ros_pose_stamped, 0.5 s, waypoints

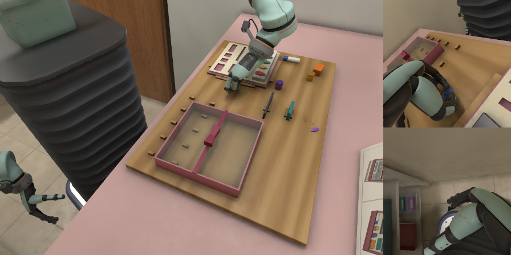R 136 -236 552, 67 57 -47, -5 -60 -80, 81, tips 13 -10 103, 18 89 104, 3 90 105. L 376 289 823, -19 1 -98, -4 100 2, 3, tips 16 -27 90, 15 -48 91, 5 -38 53. Base. Camera 661 -176 1255, -47 48 -74, 74 68 -2
right_pose: {position: {x: 0.1355, y: -0.2356, z: 0.5515}, orientation: {x: -0.838, y: 0.183, z: -0.312, w: 0.409}}
right_gripper: {position: 0.0806}
right_thumb: {thumb_x: 0.0127, thumb_y: -0.0105, thumb_z: 0.1033}
right_index: {index_x: 0.0178, index_y: 0.0891, index_z: 0.1042}
right_middle: {middle_x: 0.0034, middle_y: 0.0897, middle_z: 0.1053}
left_pose: {position: {x: 0.3762, y: 0.2892, z: 0.8231}, orientation: {x: 0.021, y: -0.995, z: -0.007, w: 0.095}}
left_gripper: {position: 0.0035}
left_thumb: {thumb_x: 0.0156, thumb_y: -0.0270, thumb_z: 0.0901}
left_index: {index_x: 0.0153, index_y: -0.0483, index_z: 0.0914}
left_middle: {middle_x: 0.0055, middle_y: -0.0378, middle_z: 0.0533}
base: {forward: 0.0000, left: 0.0000, turn_left: 0.000}

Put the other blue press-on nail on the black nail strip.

right_pose: {position: {x: 0.1354, y: -0.2358, z: 0.5515}, orientation: {x: -0.838, y: 0.183, z: -0.311, w: 0.410}}
right_thumb: {thumb_x: 0.0126, thumb_y: -0.0103, thumb_z: 0.1033}
right_index: {index_x: 0.0178, index_y: 0.0890, index_z: 0.1043}
right_middle: {middle_x: 0.0034, middle_y: 0.0896, middle_z: 0.1053}
left_pose: {position: {x: 0.3738, y: 0.2971, z: 0.8367}, orientation: {x: 0.028, y: -0.995, z: -0.010, w: 0.097}}
left_gripper: {position: 0.0000}
left_thumb: {thumb_x: 0.0158, thumb_y: -0.0304, thumb_z: 0.0883}
left_index: {index_x: 0.0158, index_y: -0.0452, index_z: 0.0896}
left_middle: {middle_x: 0.0055, middle_y: -0.0378, middle_z: 0.0534}
